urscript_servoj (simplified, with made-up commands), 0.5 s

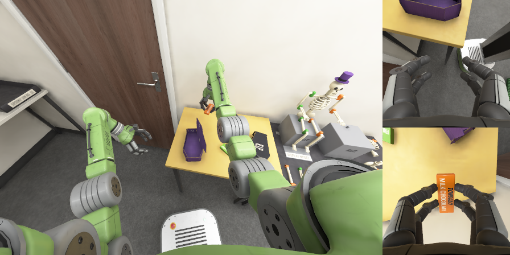R joints 2 42 37 32 56 -142 1, 671 -216 965, 2 0 -100, 60 80 1, 29, tips 19 -23 146, 18 22 146, -18 22 146, -18 -23 146. L joints 15 -7 91 16 95 -150 48, 493 172 920, -13 -56 -82, -99 16 5, 62, tips 18 39 146, 18 -39 147, -18 -39 147, -18 39 147. Torso joints 675. Base. Camera 110 -12 1515, 61 -10 -79, -16 -99 0
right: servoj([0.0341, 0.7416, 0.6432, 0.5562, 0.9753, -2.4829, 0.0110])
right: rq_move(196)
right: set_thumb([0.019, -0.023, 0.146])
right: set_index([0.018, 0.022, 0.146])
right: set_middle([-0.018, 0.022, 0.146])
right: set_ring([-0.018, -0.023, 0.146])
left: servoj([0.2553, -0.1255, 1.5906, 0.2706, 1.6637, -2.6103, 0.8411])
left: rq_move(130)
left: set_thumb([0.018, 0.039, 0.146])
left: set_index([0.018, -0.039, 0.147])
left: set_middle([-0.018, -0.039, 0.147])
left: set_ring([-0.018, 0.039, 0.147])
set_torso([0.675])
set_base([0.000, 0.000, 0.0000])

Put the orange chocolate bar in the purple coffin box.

right: servoj([-0.1988, 0.5611, 1.0213, 0.3867, 1.0100, -2.5265, 0.5935])
right: rq_move(226)
right: set_thumb([0.019, -0.015, 0.144])
right: set_index([0.018, 0.011, 0.142])
right: set_middle([-0.018, 0.011, 0.142])
right: set_ring([-0.018, -0.011, 0.142])
left: servoj([0.2553, -0.1287, 1.5906, 0.2736, 1.6621, -2.6084, 0.8398])
left: rq_move(131)
left: set_middle([-0.018, -0.038, 0.147])
set_base([0.000, 0.000, -0.0001])
